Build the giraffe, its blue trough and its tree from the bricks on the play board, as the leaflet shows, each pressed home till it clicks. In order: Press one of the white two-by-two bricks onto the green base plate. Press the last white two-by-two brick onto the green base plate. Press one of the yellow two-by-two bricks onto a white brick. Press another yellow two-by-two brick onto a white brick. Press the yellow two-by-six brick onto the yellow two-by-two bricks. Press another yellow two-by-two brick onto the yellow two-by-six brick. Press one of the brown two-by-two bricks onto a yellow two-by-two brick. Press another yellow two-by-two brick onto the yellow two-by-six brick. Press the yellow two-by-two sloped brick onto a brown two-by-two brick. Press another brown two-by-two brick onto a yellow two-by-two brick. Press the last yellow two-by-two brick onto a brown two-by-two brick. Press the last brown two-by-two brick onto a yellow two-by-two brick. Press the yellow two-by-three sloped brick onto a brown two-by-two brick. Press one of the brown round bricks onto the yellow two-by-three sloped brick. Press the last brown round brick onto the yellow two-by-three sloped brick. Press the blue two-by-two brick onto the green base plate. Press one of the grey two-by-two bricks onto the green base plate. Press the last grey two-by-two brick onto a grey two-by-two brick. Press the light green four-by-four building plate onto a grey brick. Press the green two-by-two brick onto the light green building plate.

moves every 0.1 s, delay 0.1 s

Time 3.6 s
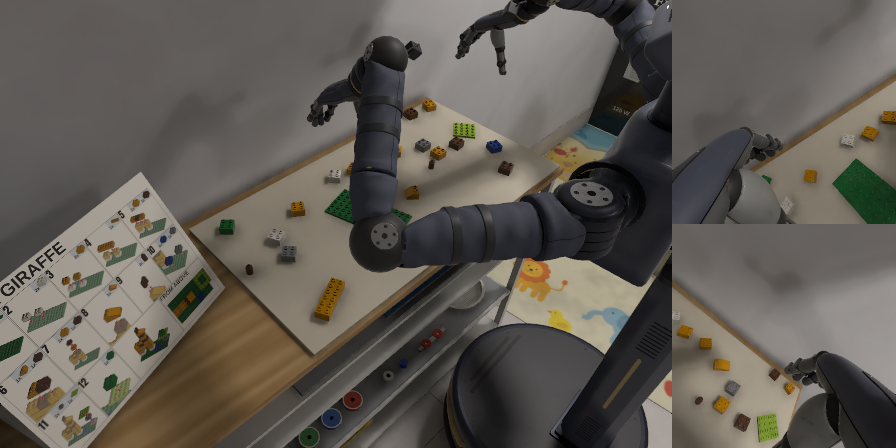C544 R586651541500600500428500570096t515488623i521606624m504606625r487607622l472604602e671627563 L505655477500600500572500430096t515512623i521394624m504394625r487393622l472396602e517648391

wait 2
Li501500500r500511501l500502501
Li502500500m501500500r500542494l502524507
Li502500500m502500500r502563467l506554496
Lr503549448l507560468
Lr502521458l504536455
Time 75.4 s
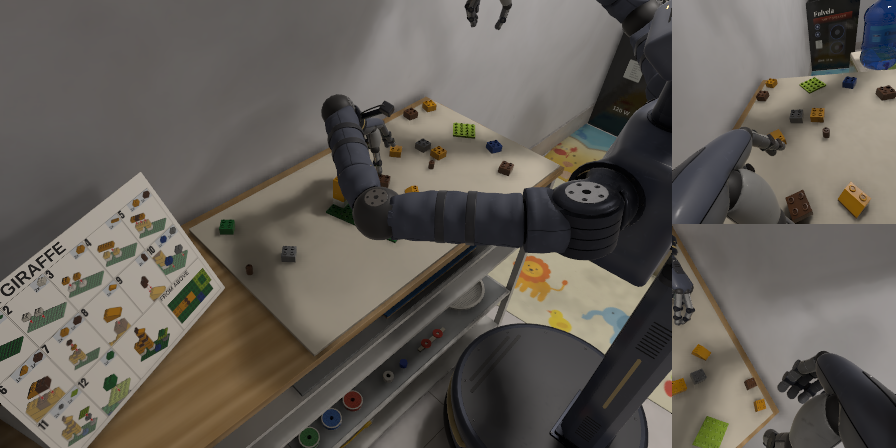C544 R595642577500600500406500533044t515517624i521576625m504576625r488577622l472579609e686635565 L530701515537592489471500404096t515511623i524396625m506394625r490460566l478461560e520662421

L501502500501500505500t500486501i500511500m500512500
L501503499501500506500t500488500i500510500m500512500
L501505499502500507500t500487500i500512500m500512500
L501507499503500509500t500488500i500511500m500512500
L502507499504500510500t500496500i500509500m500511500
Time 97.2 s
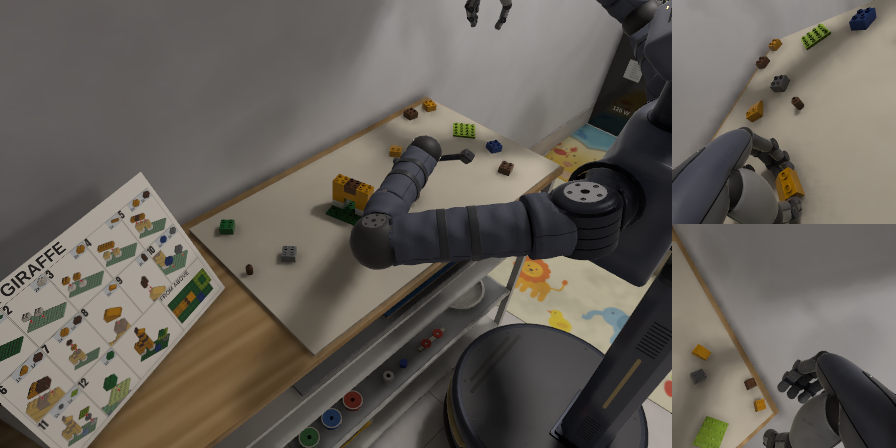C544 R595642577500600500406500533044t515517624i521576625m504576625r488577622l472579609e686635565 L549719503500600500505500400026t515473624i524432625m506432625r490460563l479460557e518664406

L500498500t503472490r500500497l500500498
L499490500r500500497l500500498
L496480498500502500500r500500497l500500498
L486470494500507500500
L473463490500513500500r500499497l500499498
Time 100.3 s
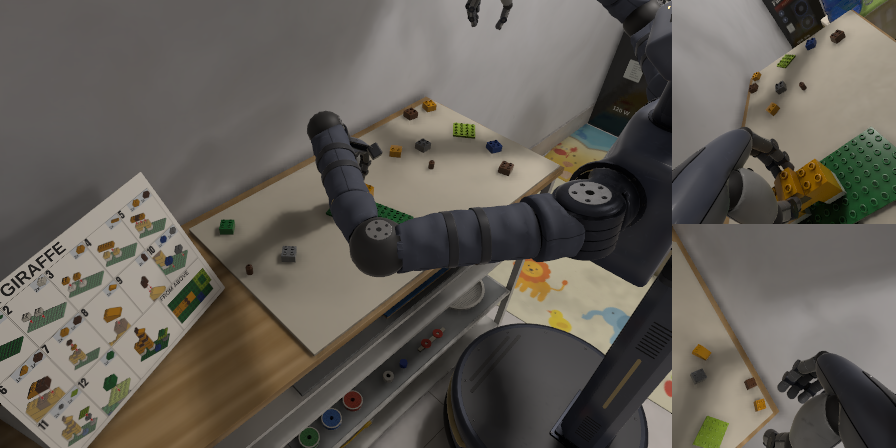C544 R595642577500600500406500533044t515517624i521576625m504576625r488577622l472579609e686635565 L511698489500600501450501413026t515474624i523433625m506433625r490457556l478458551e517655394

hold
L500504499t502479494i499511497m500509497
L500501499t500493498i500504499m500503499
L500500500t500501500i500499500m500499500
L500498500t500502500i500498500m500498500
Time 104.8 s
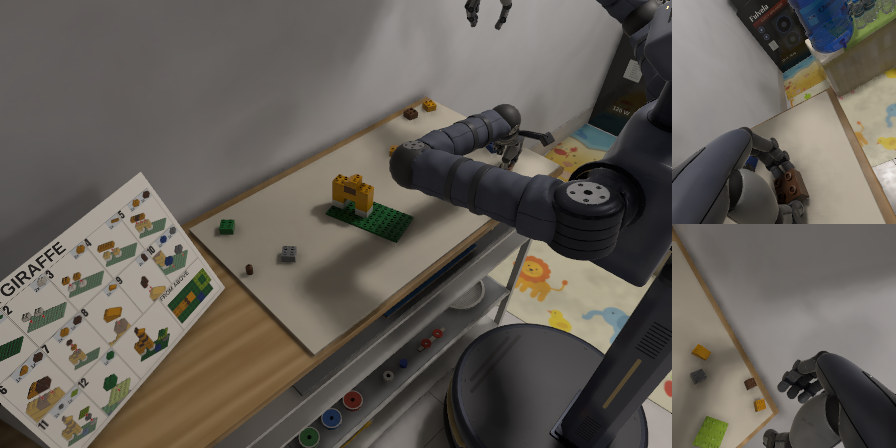C544 R595642577500600500406500533044t515517624i521576625m504576625r488577622l472579609e686635564 L614718528500600500447500415030t515478624i524433625m506433625r490460566l478461560e538663457

Lt502476494i499510498m500509497r500500497
Lt502472491i498513497m499513495r500500497l501500497
Lt502474492r500500497
Lt502473491i498515495m499514494r500500497l501500497
L500499499r500500497
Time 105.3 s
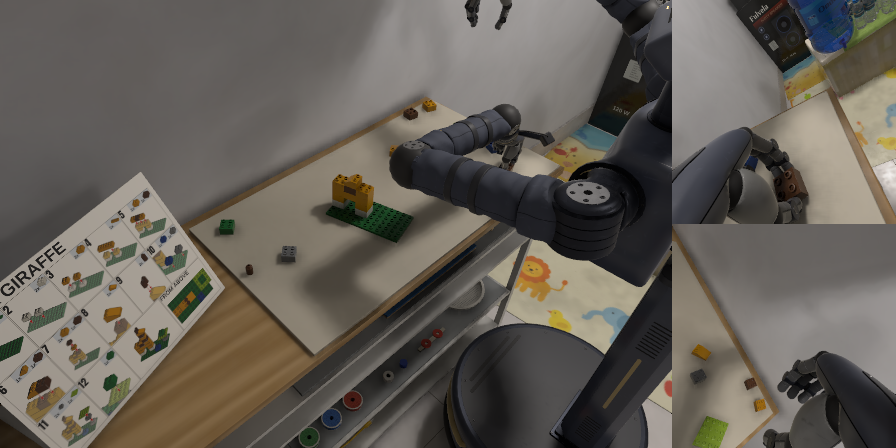C544 R595642577500600500406500533044t515517624i521576625m504576625r488577622l472579609e686635564 L614718528500600500447500415026t515475624i523434625m506434625r490460562l479461556e538663457

L498491499i499514496r500500497l500500498
L494481497m500513495r500500497l500500498
L479475491
L463473484r500499498l500499498
L451475478e470480460
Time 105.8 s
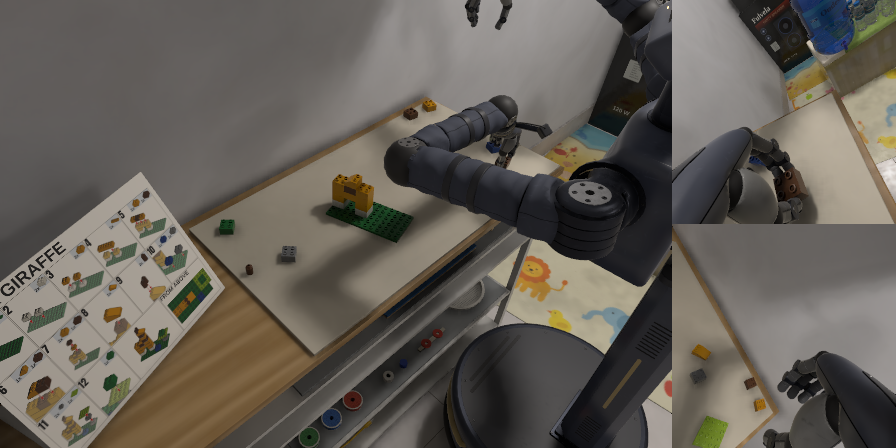C544 R595643577500600500406500533044t515517624i521576625m504576625r488577622l472579609e686635564 L605709524500600500447500415026t515475624i524434625m506434625r490460558l479460553e532657450

L446478475500499500500
L444481475r499499499l500499499
L443483475
L443484475499500500500
L443485475r500499499
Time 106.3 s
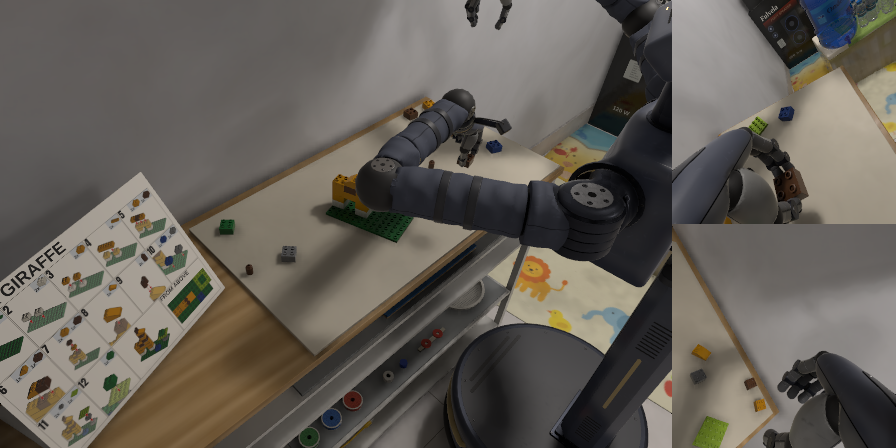C544 R595642577500600500406500533044t515517624i521576625m504576625r488577622l472579609e686635564 L575698511500600501448501415026t515475624i524434625m507434625r490459557l478459551e519651423

L442487475499499500500e491494452
L442489474e495496456
L442489474e497497458
L442491474e500500465
L442493475e501500468
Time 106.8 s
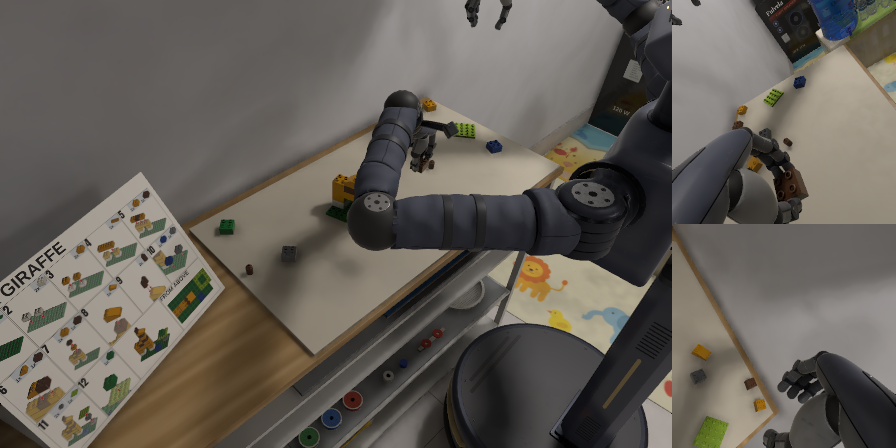C544 R595643577500600500406500533044t515517624i521576625m504576625r488577622l472579609e686635564 L544692497500600500448500414026t515475624i524434625m507434625r490458556l478459551e516650400

L443495476500499500500
L450499478
L459502482
L473509488
L485512494
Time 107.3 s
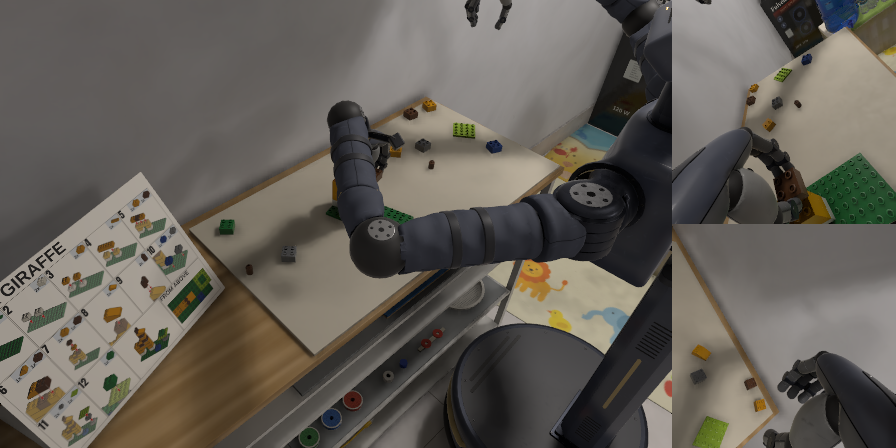C544 R595642577500600500406500533044t515517624i521576625m504576625r488577622l472579609e686635564 L520692487501600500449501414026t515475624i524434625m507434625r490458556l478459551e517651390

L494508497
L499503499
hold
hold
L500502501500497501500
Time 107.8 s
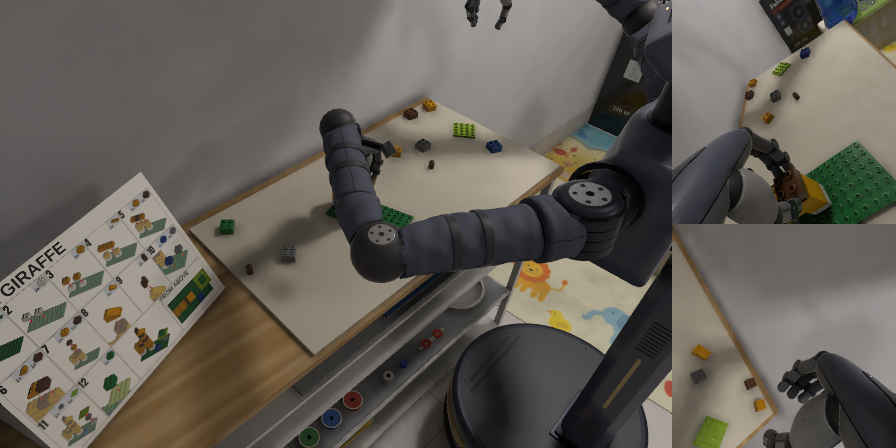C544 R595642577500600500406500533044t515517624i521576625m504576625r488577622l472579609e686635564 L518695485500600500449500414026t515475624i524434625m507434625r490458556l478459551e518652389

L500504501500495501500
L501504500500496500500
L502504500
L500503501
L499502502
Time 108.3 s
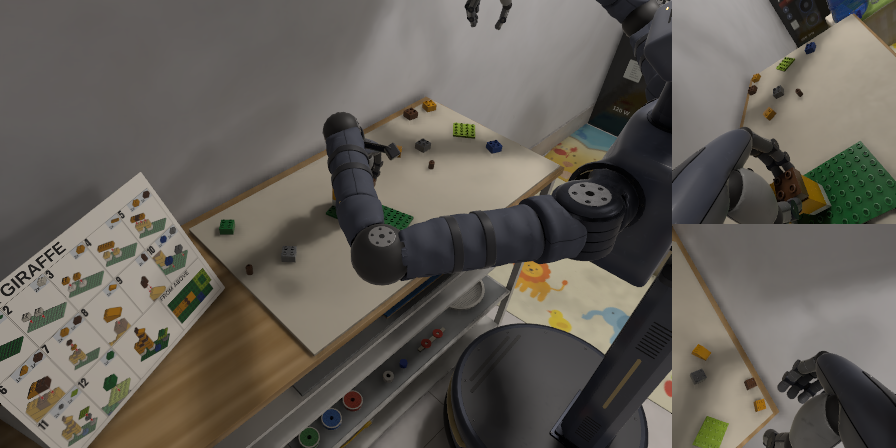C544 R595642577500600500406500533044t515517624i521576625m504576625r488577622l472579609e686635565 L518697486500600500454500411026t515475624i524434625m507434625r490458556l478459551e518653388

L498502501
L498502499
L499504498
L500507499
L501509499499500500500
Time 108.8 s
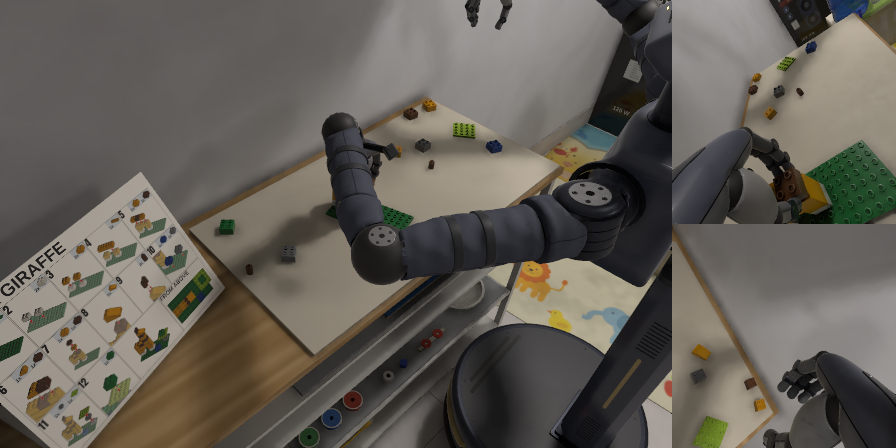C544 R595642577500600500406500533044t515517624i521576625m504576625r488577622l472579609e686635564 L518697486500600501454501411026t515475624i524434625m507434625r490458556l478459551e518653388

L501511499
L500512499t504473491r500499500
hold
L500511499
hold
L500510499
L500506499
L500501499e500496499
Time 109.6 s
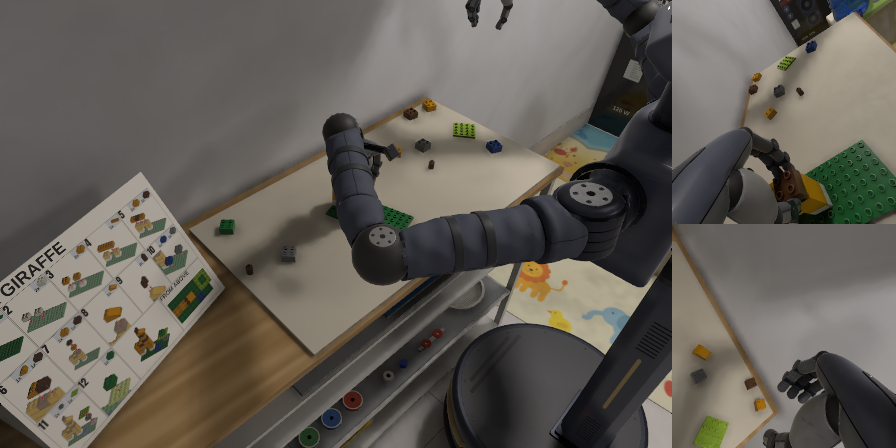C544 R595642577500600500406500533044t515517624i521576625m504576625r488577622l472579609e686635564 L518697486499600501454500411026t514475624i524435625m506434625r490457556l478459551e518653389

L500501499
L500501500
L500501499
L499501499
L499501498
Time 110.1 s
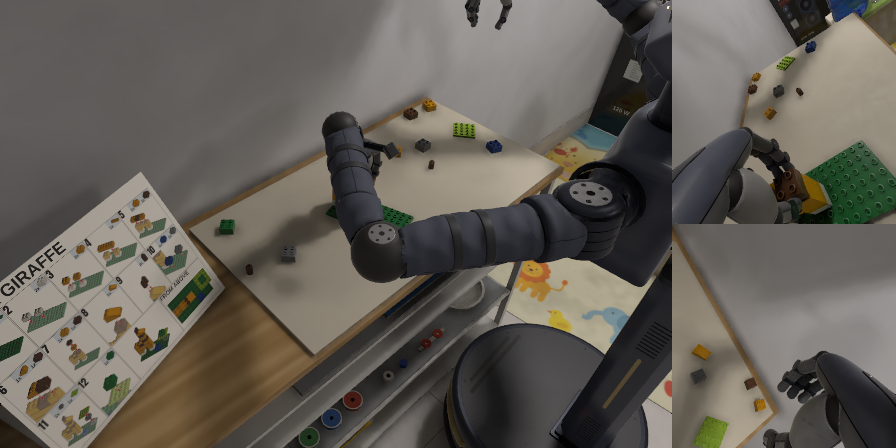C544 R595642577500600500406500533044t515517624i521576625m504576625r488577622l472579609e686635565 L518697486500600500454500411026t515475624i524434625m507434625r490457556l478459551e518652389

L500501498
L501501498
L502500499t502473491
L502500500
L502501501
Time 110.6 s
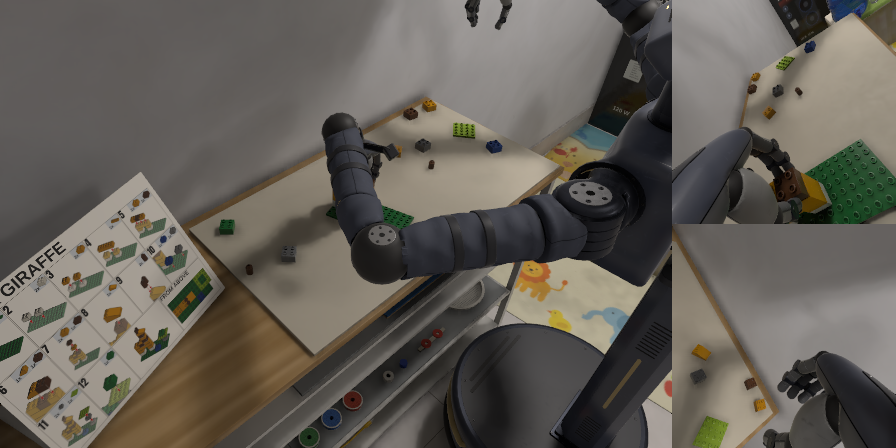C544 R595642577500600500406500533044t515517624i521576625m504576625r488577622l472579609e686635565 L518697485500600500454500411026t515475624i524434625m507434625r490457556l478459551e518652388

L502501502
L501500503
L499500503
hold
L498500500
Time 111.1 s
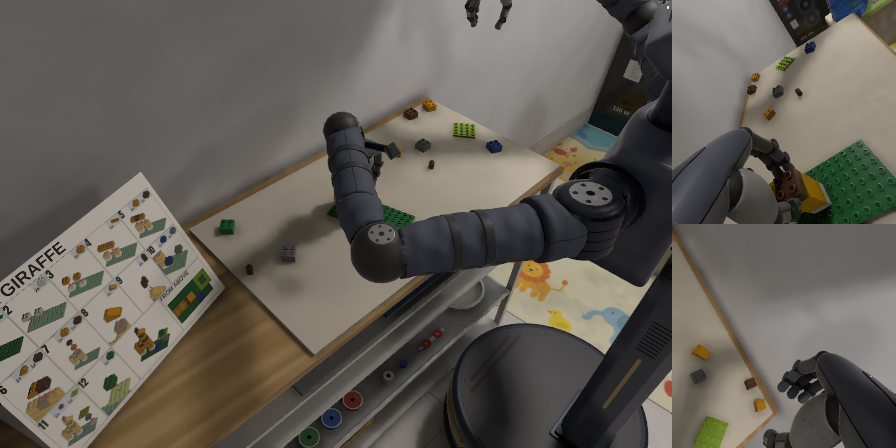C544 R595642577500600500406500533044t515517624i521576625m504576625r488577622l472579609e686635565 L518697486500600500454500411026t515475624i524434625m507434625r490457556l478459551e518652389

L498501499
hold
L500502498
L500504498
L500506499
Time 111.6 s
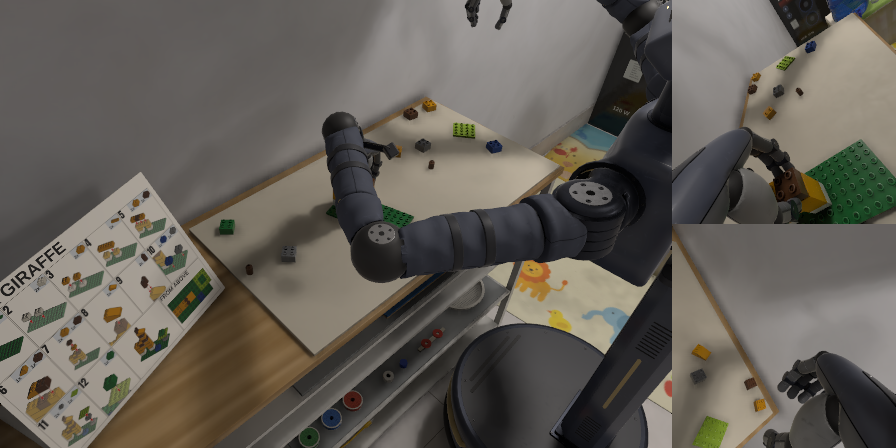C544 R595642577500600500406500533044t515517624i521576625m504576625r488577622l472579609e686635565 L518697486500600500454500411026t514475624i524434625m507434625r490457556l478459551e518653389

L500509499
L500510499
L500509499
hold
hold
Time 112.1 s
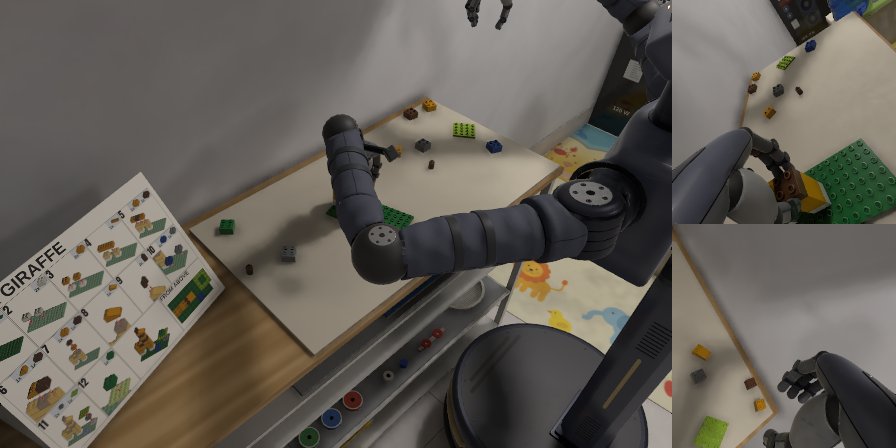C544 R595642577500600500406500533044t515517624i521576625m504576625r488577622l472579609e686635565 L518698486500600501454500411026t514475624i524435625m507434625r490457556l478459551e518653388

Ri500502500m500501500
Rt500493501i501509502m500505501r500494498l500498500
Rt500483501i501517502m501515502r501477487l503484497
Rt501476499i502524499m502523501r502467467l506465482
Rt501479498i502517498m502523499r502473453l506464460
Ri501511497m501515498r502487465l503480457
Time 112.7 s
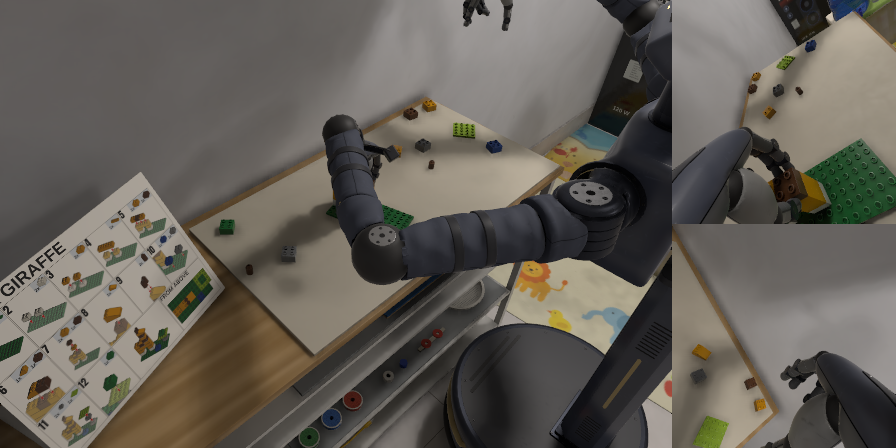C544 R595642577500600500406500533092t515493624i523602626m506599626r489542587l478543588e686635565 L518698486500600501454500411026t514475624i524435625m507434625r490457556l478459551e518653388

Rt500495499l501496475
Rl500500492
Rt500499500r500501495l500501496
R498503502500499500500t500507501i501493500m500491500 L500506499t501486497i499507499m500507498
R496509504501497499500t500512501i501489500m500487500 L500502499t499500500i500501500m500501500
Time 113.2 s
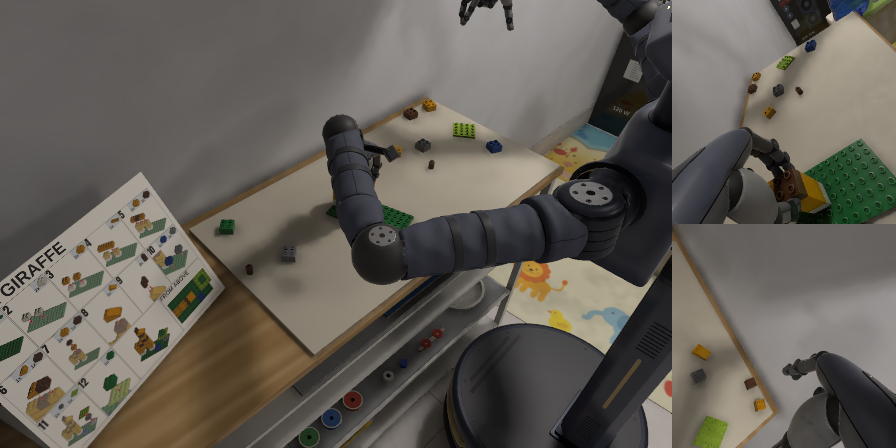C544 R595642577500600500406500533096t515488623i523603625m506606625r490540568l479539561e686635565 L518698486500600501454500411026t514475624i524435625m507434625r490457556l478459551e518653388

R492518508502494499500t500514501i500489500m500487500 L500500499t500502500i500499500m500499500
R489527512503490499500i500490499m500487500 L500500499t500502500i500497500m500497500
R487535515505488499500i500488500m500488501 L500493500t500503500i500496500m500496500
R485541518505486499500t500504498i500488500m500488500 L501483500t500507500i500492500m500492500r500501502l500501501
R485544519505485500500t500510499i500494500m500495500 L498473498500499500500t501505500i500493500r500502504l500501504
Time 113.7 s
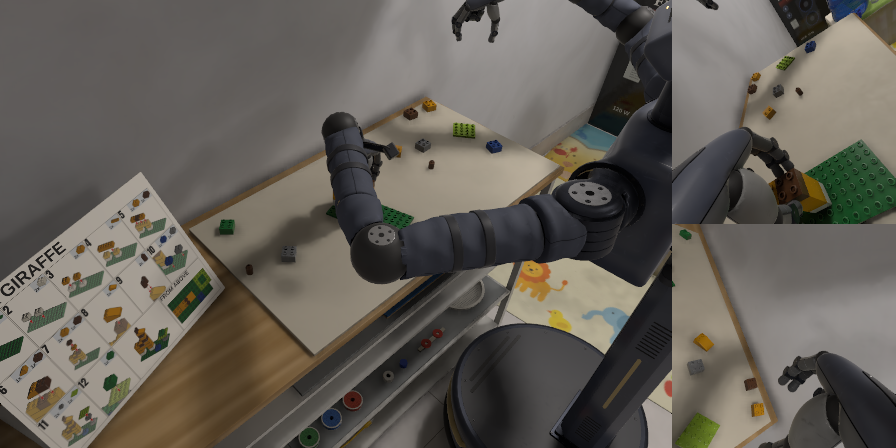C544 R589656583502600506401500517065t515504625i524583625m506584626r490540566l479539560e684640565 L518696486500600500454500411034t514479624i524430625m507429625r490457556l478459551e518653389

R485545519506485500500t500512500i500495500m500495500 L493467495500496500500r500501503l500501503
R485544518506485500500t500504501m500497500e491516501 L482469487500489500500r500501506l501501505e502487487
R485544518506485501500t501515499i499490499m500489498r500500498l500500498e489517500 L467478476500481500500l501501504e506488477
R485544518506485501500t500501500i500499500m500499500r499500500l501500500e487518500 L456489468500475500500r500501505l501501504e507493468
R485545517505486501500t500514498i500495499m500495499r500500499l500500499e484519499 L451496465500473500500r500500502l500500502
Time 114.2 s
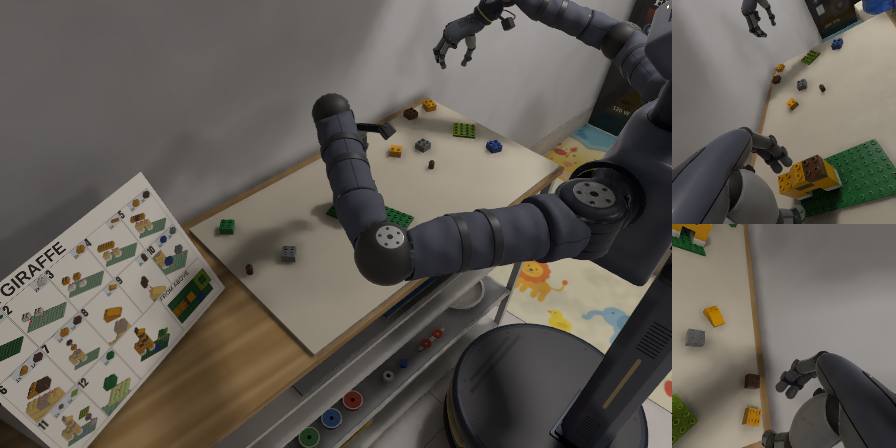C544 R580682595498598517401500486037t516520624i523572625m506572624r490540565l479539559e677652566 L505681477500600500479500402044t515483624i524424625m507424625r490460564l479461558e520647379

R486545517505487501500t499497500i501504500m500504501r500500501l500500501e483519498 L450502464500472500500r500500502
R488544516505487502500 L450507464500472500500r500500501
R491539513504489502500i500504501 L455512467500474500500
R493533510503492501500 L461517472500477501500
R495525506502495501500 L472520479499484501500
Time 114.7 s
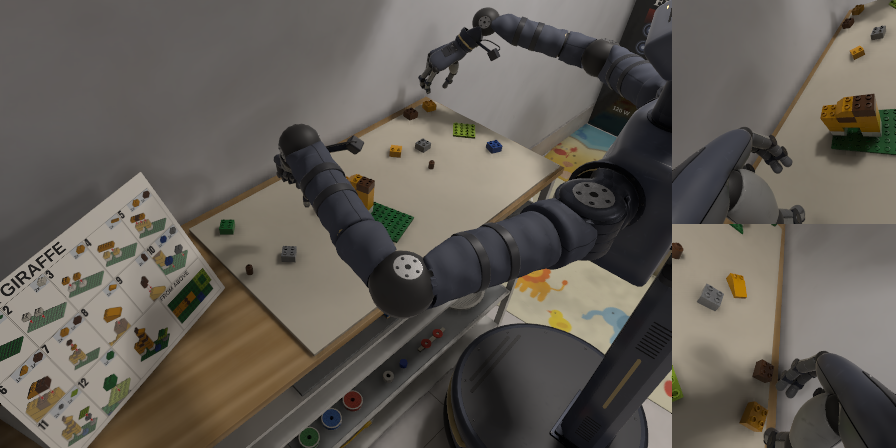C544 R574704602492597523406500465043t515518624i524576625m506576625r490540566l478539560e668662564 L480686459500600500527500404044t515483624i524424625m507424625r490460566l479461559e524648367

R498519503 L485519488500491501500
R500512501501499500500 L494515495
L499507499500499500500
R500501500
hold
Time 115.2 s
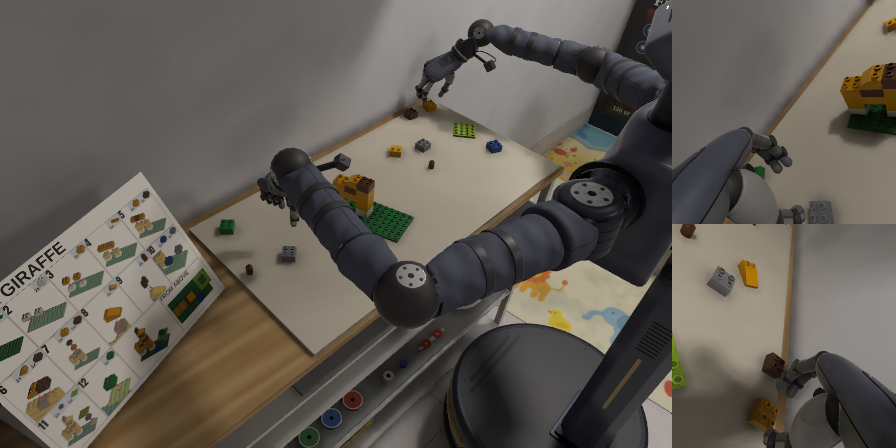C544 R573710603491597524407500463044t515518624i524576626m506576625r490540566l478539560e667664564 L476692455500600500535500407044t515483624i524424625m507424625r490460566l479461559e525649366

hold
R499508503500498500500 L500499500
R498517505500496500500
R498519505500497500500
R498515504t500501500i500499500m500499500
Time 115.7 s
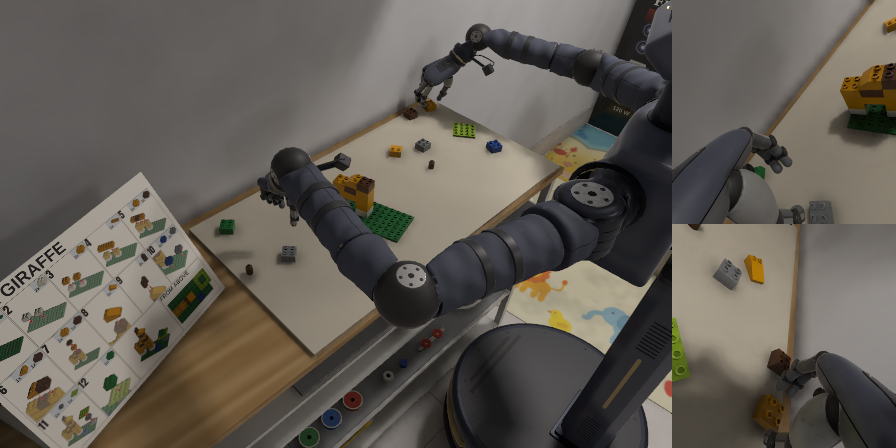C544 R573716605490597524409500459044t515518624i524576626m506576625r490540566l478539560e664667563 L475692455500600500535500406044t515483624i524424625m507424625r490460566l479461559e525649366

R499509502t501506499i500497499m500497499r500500499l500500499
R499505501t500503500i500496500m500497500r500500499l501500500
Rt500504500i500495500m500495500r500500501
Ri500496500r500500501
Rt500503500i500495500m500495500
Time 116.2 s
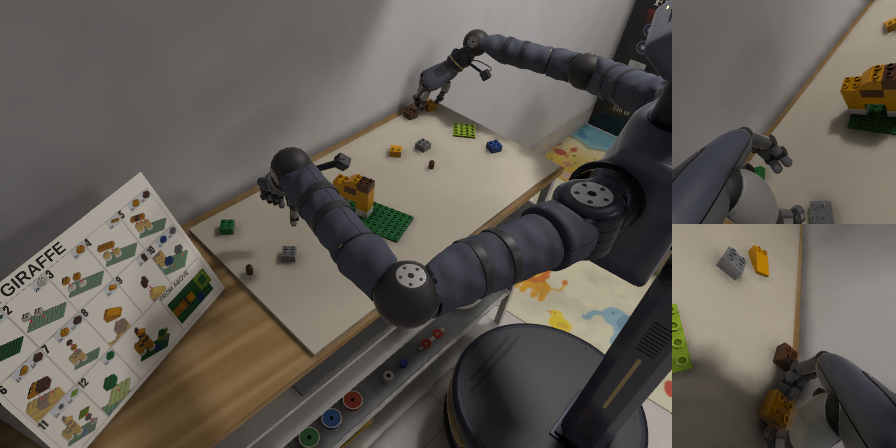C544 R572718606490597524409500460033t515523624i524571625m506571625r490540566l479539560e662668562 L475692455500600500535500406044t515483624i524424625m507424625r490460566l479461559e525649366

Rt500503500i500495500m500495500
Rt500503500i500495500m500495500
Rt500500501i500499500m500499500
Rt501511498i499495499m500496498r500500498l500500499
Rt502523494i499491497m500491496r500500497l500500497
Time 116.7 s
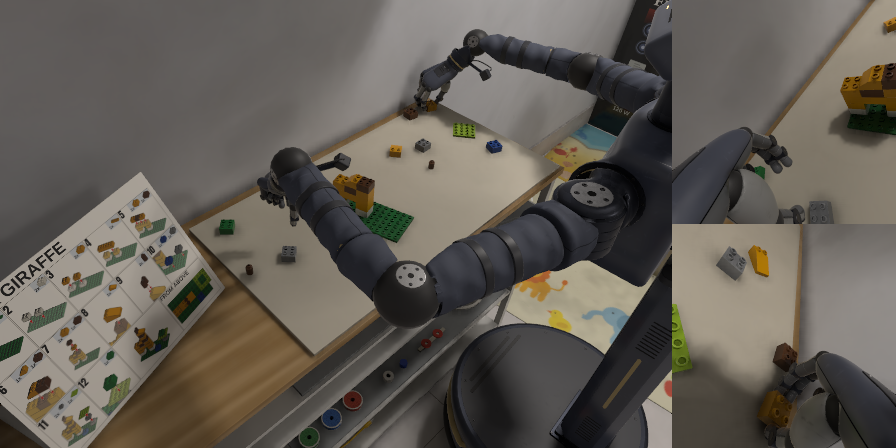C544 R572718606490597524409500460029t515523625i524567626m506567625r490540566l479539559e662668562 L476692455500600500535500406044t515483624i524424625m507424625r490460566l479461559e525649366

Rt503529490i498487496m500488495r500500497
Rt502527491r500500497l501500497
Rt502528491i498485496m499486495r500500497 L500500500
R500498499r500500497l500500498
R499489497500499500500r500500497l500500498
